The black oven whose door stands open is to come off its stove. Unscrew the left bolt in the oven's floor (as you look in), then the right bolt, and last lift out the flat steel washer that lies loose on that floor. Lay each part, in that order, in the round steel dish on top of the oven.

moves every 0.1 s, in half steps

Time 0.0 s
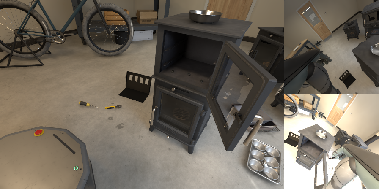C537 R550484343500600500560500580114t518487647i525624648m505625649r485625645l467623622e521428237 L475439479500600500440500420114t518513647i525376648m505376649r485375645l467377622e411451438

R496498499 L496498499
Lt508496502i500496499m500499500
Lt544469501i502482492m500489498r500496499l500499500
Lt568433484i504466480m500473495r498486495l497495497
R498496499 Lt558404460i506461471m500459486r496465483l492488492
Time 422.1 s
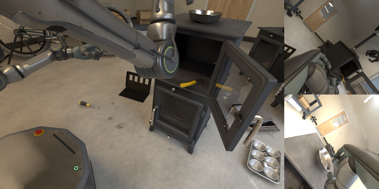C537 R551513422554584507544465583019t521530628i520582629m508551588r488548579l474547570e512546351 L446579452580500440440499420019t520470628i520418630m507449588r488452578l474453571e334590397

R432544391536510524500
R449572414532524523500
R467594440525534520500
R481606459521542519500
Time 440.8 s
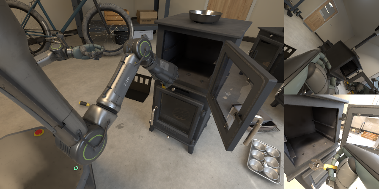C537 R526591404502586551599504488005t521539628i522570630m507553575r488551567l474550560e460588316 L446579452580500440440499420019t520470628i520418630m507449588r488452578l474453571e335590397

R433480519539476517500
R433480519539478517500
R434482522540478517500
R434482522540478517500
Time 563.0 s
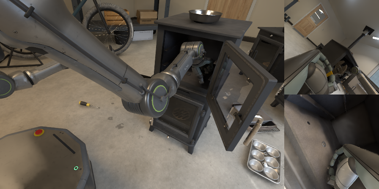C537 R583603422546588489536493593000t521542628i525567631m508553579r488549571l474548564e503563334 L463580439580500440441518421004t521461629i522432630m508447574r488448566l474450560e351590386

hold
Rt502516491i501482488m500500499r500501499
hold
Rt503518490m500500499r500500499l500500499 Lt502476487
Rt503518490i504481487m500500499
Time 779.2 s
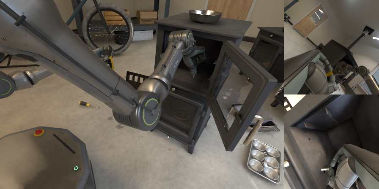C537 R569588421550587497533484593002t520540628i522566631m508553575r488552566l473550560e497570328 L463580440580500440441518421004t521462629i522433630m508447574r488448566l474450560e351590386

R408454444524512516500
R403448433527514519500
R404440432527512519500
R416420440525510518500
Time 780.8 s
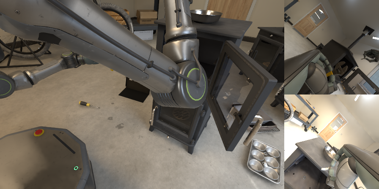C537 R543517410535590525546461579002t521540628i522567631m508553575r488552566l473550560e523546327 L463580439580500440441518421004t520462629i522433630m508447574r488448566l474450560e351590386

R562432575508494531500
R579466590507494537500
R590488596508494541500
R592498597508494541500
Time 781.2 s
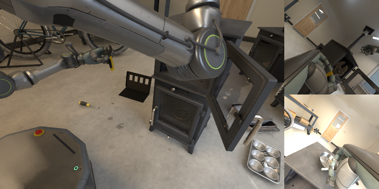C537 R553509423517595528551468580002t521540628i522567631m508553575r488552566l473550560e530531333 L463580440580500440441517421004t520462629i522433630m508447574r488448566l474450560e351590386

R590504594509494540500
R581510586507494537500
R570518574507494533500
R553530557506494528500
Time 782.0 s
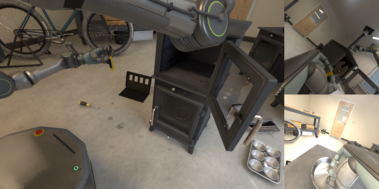C537 R571517443481593531553483583002t521540628i522567631m508553575r488552566l473550560e532519345 L463580439580500440441518421004t520462629i522433630m508447574r488448566l474450560e351590386

R515552512502496511500
R510536508501496509500
R503520503
hold
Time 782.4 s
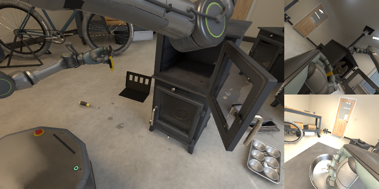C537 R573524445475592531552486584002t521540628i522567631m508553575r488552566l473550560e531519345 L463580440580500440441517421004t520462629i522433630m508447574r488448566l474450560e351590386

hold
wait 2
R498498499
R498502499
R498506499
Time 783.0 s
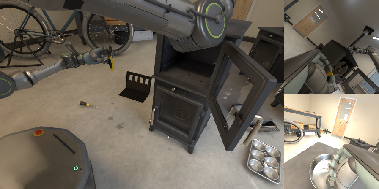C537 R573525445475592531552486584002t521540628i522567631m508553575r488552566l473550560e531520345 L463580440580500440441518421004t520462629i522433630m508447574r488448566l474450560e351590386

R497510501
R497512501
R496512500 Lt503476486i505523482
R496512499
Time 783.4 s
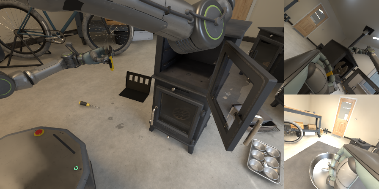C537 R573527445475592531552486584002t521540628i522567631m508553575r488552566l473550560e530521345 L463580440580500440441518421004t520462629i522433630m508447574r488448566l474450560e351590386

R496510499
R498510499t501510495i502491495
Rt500507496i501494496m500501499
Rt500505497i501495497
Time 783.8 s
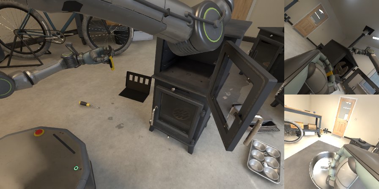C537 R573529445475592531552486584002t521540628i522567631m508553575r488552566l473550560e530522345 L463580439580500440441518421004t520462628i523433630m508447574r488448566l474450560e351590386

hold
hold
Rt500504498i501496498
Rt500502499i500498499
Rt500499500i500501500
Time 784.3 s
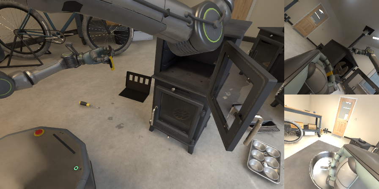C537 R573529445475592531552486584003t521540628i522567631m508554574r488552566l473550560e530522345 L463580440580500440441518421004t520462628i523433630m508447574r488448566l474450560e351590386

hold
Rt500499500
Rt500498500i500504500m500499503r500499502l500499502
Rt500495500i499508499m500499507r500498505l500499504
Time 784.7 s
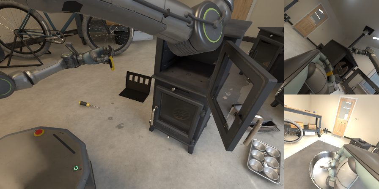C537 R573529445475592531552486584005t521538628i522570630m508553576r488551567l473549561e530522345 L463580440580500440441518421004t520462628i523433630m508447574r488448566l474450560e351590386

Rt499492501i498510499r500496506l501498507
Rm500500507r500498507l501499504
Rt499497500m500500506r500500505
Ri500501500m500499506r500501504l501498504
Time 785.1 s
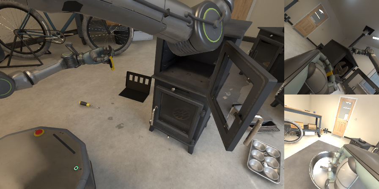C537 R573529445475592531552486584015t520532628i520578630m508553585r488549575l474548566e530522345 L463580440580500440441517421004t520462628i523433630m508447574r488448566l474450560e351590386

Rm500499504r500500502
Rr500500502
Rr500499502l500500502
Rl500501501
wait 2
R498482499
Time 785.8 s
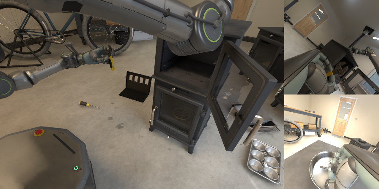C537 R573529445475592531552486584015t520533628i521579630m508552588r488548579l474547571e530522345 L463580440580500440441518421004t520462628i523433630m508447574r488448566l474450560e351590386

R497468501
R497452501501502496500
R496442500503504493500t500501500
R490432492504508484500
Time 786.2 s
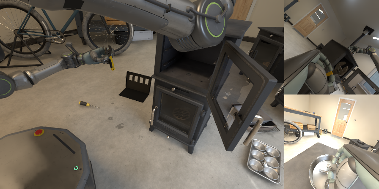C537 R573522446477592532553484583015t520532628i521579630m508552588r488548579l474547571e531519346 L463580439580500440441518421004t520462628i523433630m508447574r488448566l474450560e351590386

R481426482504514478500
R464436461505514474500
R445454441505514474500
R429474422505512474500
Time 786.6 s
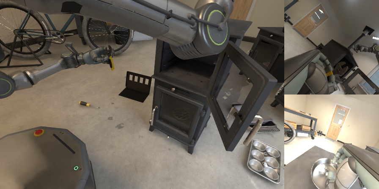C537 R569513440493593536557474578015t520533628i521579630m508552588r488548579l474547571e532523341 L463580440580500440441518421004t520462628i523433630m508447574r488448566l474450560e351590386

R417490409505510476500 Lt504476486
R406498398504510478500
R400504391504510478500
R397512388504510478500
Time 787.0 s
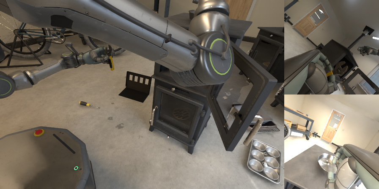C537 R555513424508592539558464573015t520533628i521579630m508552588r488548579l474547571e531533327 L463580440580500440441518421004t521462629i523433630m508447574r488448566l474450560e351590386

R399530389503510480500
R412558398501510485500
R432592419500510496500
R454620440496508505500
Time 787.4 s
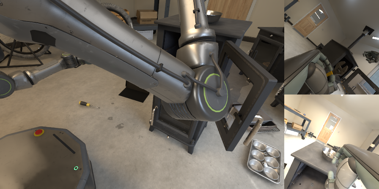C537 R543522409518590540559458569015t520533628i521579630m508552588r488548579l474547571e526545312 L463580439580500440441518421004t521462629i523433630m508447574r488448566l474450560e351590386

R473638460494508511500
R484646468492508514500
R488648474494508515500
R493648478494508515500
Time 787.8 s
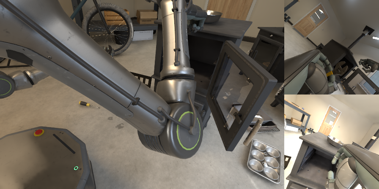C537 R540545403513592536565464567015t520533628i521579630m508552588r488548579l474547571e514560303 L463580440580500440441517421004t521462629i523433630m508447574r488448566l474450560e351590386

R497648486494508515500
R503644497495508518500
R511640511495510519500
R519634522496512522500
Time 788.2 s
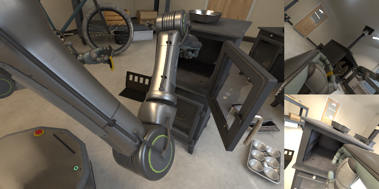C537 R541569403505594533571473565015t520533628i521579630m508552588r488548579l474547571e501571299 L463580439580500440441518421004t521462629i523433630m508447574r488448566l474450560e351590386

R525630531496512522500
R530620539496512522500
R535606548497512520500
R542584559497512518500
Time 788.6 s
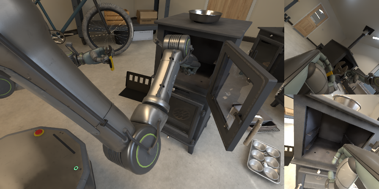C537 R546588409495595531578484561015t520533628i521579630m508552588r488548579l474547571e495575304 L463580439580500440441517421004t521462629i523433630m508447574r488448566l474450560e351590386

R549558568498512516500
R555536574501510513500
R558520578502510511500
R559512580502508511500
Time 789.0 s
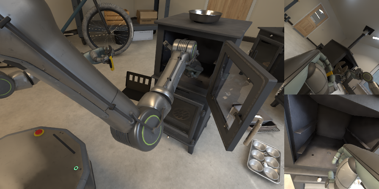C537 R554596421488594531582491557015t520533628i521579630m508552588r488548579l474547571e498573316 L463580440580500440441517421004t521462629i523433630m508447574r488448566l474450560e351590386

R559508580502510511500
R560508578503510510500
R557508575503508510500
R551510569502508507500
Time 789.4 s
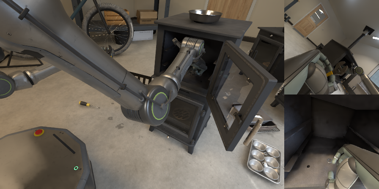C537 R563598433483593532584497553015t520533628i521579630m508552588r488548579l474547571e503565329 L463580440580500441441517421004t521462629i523433630m508447574r488448566l474450560e351590386

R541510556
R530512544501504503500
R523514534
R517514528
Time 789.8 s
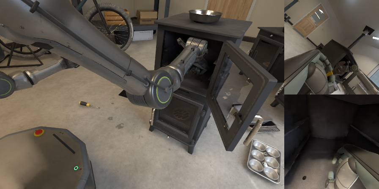C537 R568601440481593533585499552015t520533628i521579630m508552588r488548579l474547571e506559338 L463580439580500440441518421004t521462629i523433630m508447574r488448566l474450560e351590386

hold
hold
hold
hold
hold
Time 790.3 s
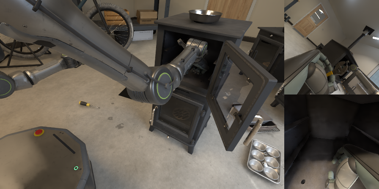C537 R569602442482593533586498552015t520533628i521579630m508552588r488548579l474547571e506558341 L463580439580500440441518421004t521462629i523433630m508447574r488448566l474450560e351590386

R484486485498498493500
R470478472496494488500
R459470461495492485500
R459472461494492487500
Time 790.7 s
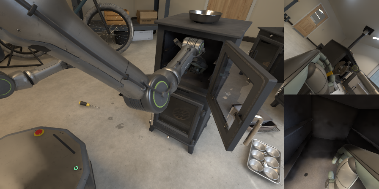C537 R565599438487594531584494554015t520533628i521579630m508552588r488548579l474547571e504562337 L463580439580500440441518421004t521462629i523433630m508447574r488448566l474450560e351590386

R470478472
hold
hold
hold
hold
